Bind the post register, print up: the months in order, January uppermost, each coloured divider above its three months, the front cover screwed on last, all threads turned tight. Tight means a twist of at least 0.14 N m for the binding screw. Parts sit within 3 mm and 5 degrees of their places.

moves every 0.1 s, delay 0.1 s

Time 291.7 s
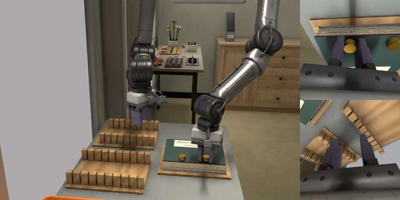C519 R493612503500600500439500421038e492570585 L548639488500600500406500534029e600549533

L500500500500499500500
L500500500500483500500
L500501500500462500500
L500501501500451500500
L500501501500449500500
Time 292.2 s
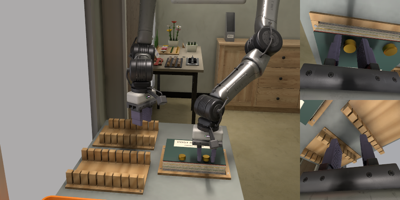C519 R493612503500600500439500421038e492570585 L548639487500600500400500507033e600550534

L499500500500449500500
L499500500500449500500
L500500500500448500500
L500500500500448500500
L500500500500449500500
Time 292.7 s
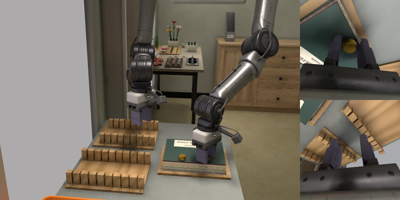C519 R493612503500600500439500421038e492570585 L548639488500600500438500422033e598552537

L500500500500449500500
L500500500500448500500
L500500500500448500500
L500500500500449500500
L500500500500449499500
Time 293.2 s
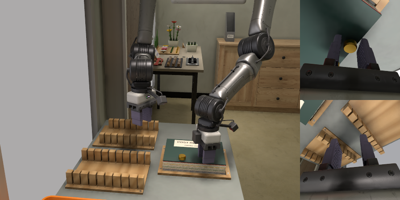C519 R493612503500600500439500421038e492570585 L548639488499600500530500405033e596554541

L500500500500448499500
L499500500500448500500e496502504
L500500500500449500500
L500500500500449500500
L500500500500449500500
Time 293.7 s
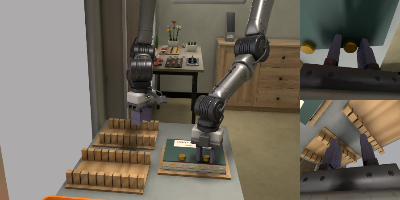C519 R493612503500600500439500421038e492570585 L548639488500600500596500471033e594556544

L500500500500448500500
L500500500500448500500
L500500500500449500500
L500500500500449500500e498500502
L500500500500449500500
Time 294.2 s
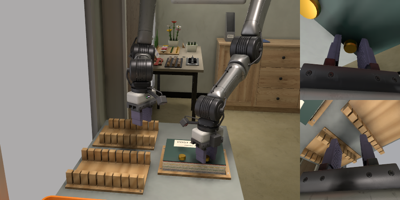C519 R493612503500600500439500421038e492570585 L548639488500600500578500562033e590556548

L501500499500449499500e500499500
L499500501500448500500e501500499
L500500500500448500500e502500500
L500500500500450500500e501500499
L500500500500466500500
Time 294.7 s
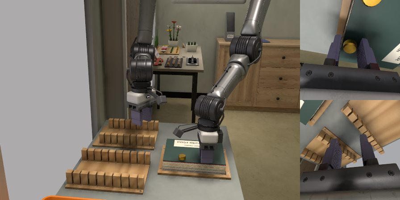C519 R493612503500600500439500421038e492570585 L548639488500600500492500600033e589556548

R500500500
L500500500500498500500
L500500500500500500467
hold
hold
hold
